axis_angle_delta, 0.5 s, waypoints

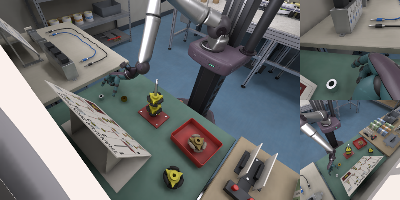R 637 -207 45, 70 9 -71, 13 -99 0, 64, tips 15 -7 124, 15 100 125, 7 43 74, -10 40 66, -21 39 59. Camera 852 410 655, -44 -51 -74, -79 61 4

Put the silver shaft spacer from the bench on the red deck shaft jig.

position: 3.9 0.4 -2.2; rotation: -0.21 0.47 0.86 0.8; gripper: 3.1; thumb: 0.0 2.3 0.0; index: 0.0 -2.6 0.0; middle: 0.0 0.0 0.0; ring: 0.0 0.0 0.0; little: 0.0 0.0 0.0
